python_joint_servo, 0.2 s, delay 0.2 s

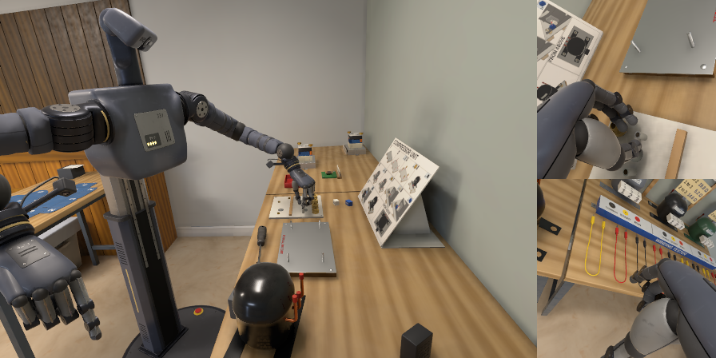R joints 72 102 -83 116 76 -44 21, 431 -480 230, 0 0 -100, 100 0 0, 72, tips 15 -12 123, 15 105 124, 6 43 74, -10 40 66, -22 39 60. L joints -12 64 -8 107 63 -42 -6, 438 380 54, 0 0 -100, -92 40 0, 17, tips 15 -31 124, 24 -63 125, 6 -63 125, -10 -41 66, -21 -39 60. Torso joints 766. Base. Camera 873 -627 538, -48 82 -32, 88 48 -8
right.servo_j([1.253, 1.772, -1.440, 2.019, 1.327, -0.761, 0.366])
right.gripper.move(0.072)
right.move_thumb(0.015, -0.012, 0.123)
right.move_index(0.015, 0.105, 0.124)
right.move_middle(0.006, 0.043, 0.074)
right.move_ring(-0.010, 0.040, 0.066)
right.move_little(-0.022, 0.039, 0.060)
left.servo_j([-0.217, 1.117, -0.139, 1.872, 1.097, -0.734, -0.112])
left.gripper.move(0.017)
left.move_thumb(0.015, -0.031, 0.124)
left.move_index(0.024, -0.063, 0.125)
left.move_middle(0.006, -0.063, 0.125)
left.move_ring(-0.010, -0.041, 0.066)
left.move_little(-0.021, -0.039, 0.060)
torso.move(0.766)
base.move(0.000, 0.000, 0.000)

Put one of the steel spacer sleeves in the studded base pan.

right.gripper.move(0.071)
right.move_index(0.016, 0.106, 0.124)
right.move_ring(-0.010, 0.040, 0.067)
right.move_little(-0.021, 0.039, 0.060)
left.servo_j([-0.190, 1.066, -0.188, 1.812, 1.077, -0.705, -0.157])
